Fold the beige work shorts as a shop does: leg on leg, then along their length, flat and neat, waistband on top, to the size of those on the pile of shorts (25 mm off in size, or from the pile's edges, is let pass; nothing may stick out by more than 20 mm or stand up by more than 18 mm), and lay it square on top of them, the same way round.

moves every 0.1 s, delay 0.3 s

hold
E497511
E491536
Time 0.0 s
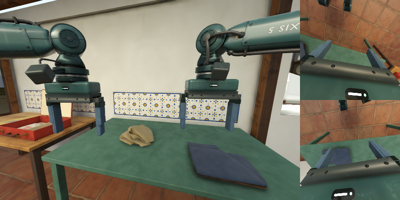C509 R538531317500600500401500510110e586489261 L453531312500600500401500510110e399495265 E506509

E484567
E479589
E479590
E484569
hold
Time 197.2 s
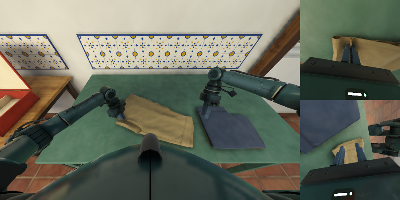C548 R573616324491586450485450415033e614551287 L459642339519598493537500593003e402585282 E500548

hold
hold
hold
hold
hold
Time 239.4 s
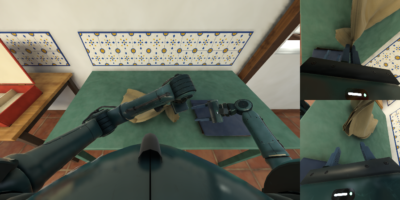C548 R562624333420556520469432567060e606597247 L530597330510590543471461588005e457583297 E500548

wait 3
R499500500499502502500
R498500499498504503503
R496500497496507505500
R495500496495509506500
R494501496494510507500
R494501496494509507500
R494501497495510507500
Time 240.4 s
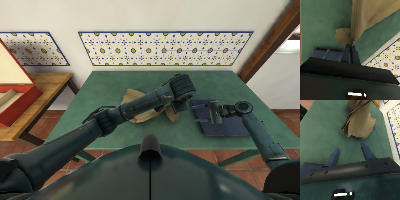C548 R561624333418552524480434572063e605598244 L530597330510590543471461588005e457583297 E500548

R494500497495510507503
R494500496495510508500
R495500496494510508500
R495501496494510507500
R495500497495509507503
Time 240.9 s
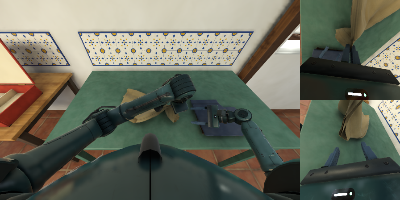C548 R558624331417544534502441580066e602601237 L530597330510590543471461588005e457583297 E500548

R494501497495509507500
R495501497494510507500
R495501496494510507500
R495501496495510507503
R495501496495510507500
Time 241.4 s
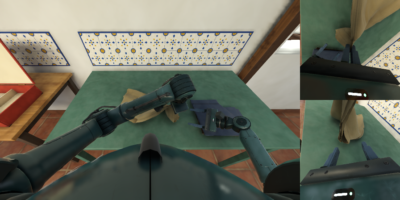C548 R555625329419538545524451584069e598604229 L530597330510590543471461588005e457583297 E500548

R495501496494510507500
R495501496494510508500
R495501497495510507503
R495501497495510507500
R496501496495510507500
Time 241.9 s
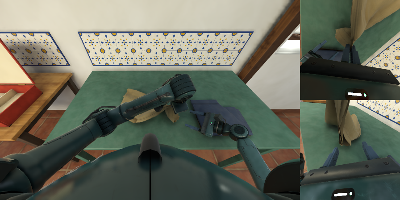C548 R552625327424533556545465582072e592606221 L530597330510590543471461588005e457583297 E500548

R496501496494509507500
R495501496495509507500
R496501497496507505500
R498501498497505503500
hold
